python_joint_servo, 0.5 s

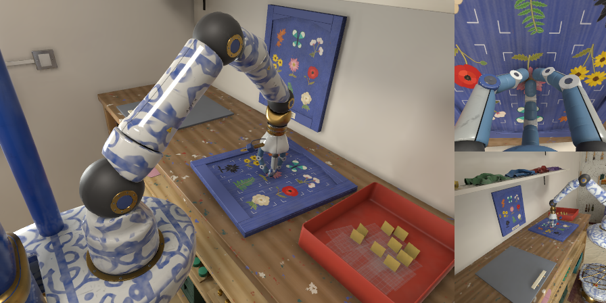R joints -3 40 7 93 -5 46 -41, 562 79 30, 1 2 -100, 59 80 2, 8, tips 0 -11 146, 10 7 147, -10 7 147. Torso joints 494. Base. Camera -29 -462 593, 51 68 -53, 81 -59 3
arm.servo_j([-0.060, 0.701, 0.122, 1.628, -0.088, 0.805, -0.720])
arm.gripper.move(0.008)
arm.move_thumb(0.000, -0.011, 0.146)
arm.move_index(0.010, 0.007, 0.147)
arm.move_middle(-0.010, 0.007, 0.147)
torso.move(0.494)
base.move(0.000, 0.000, 0.000)

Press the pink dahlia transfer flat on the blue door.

arm.servo_j([-0.056, 0.727, 0.123, 1.592, -0.087, 0.822, -0.728])
arm.gripper.move(0.011)
arm.move_thumb(0.000, -0.015, 0.148)
arm.move_index(0.012, 0.007, 0.147)
arm.move_middle(-0.010, 0.006, 0.148)
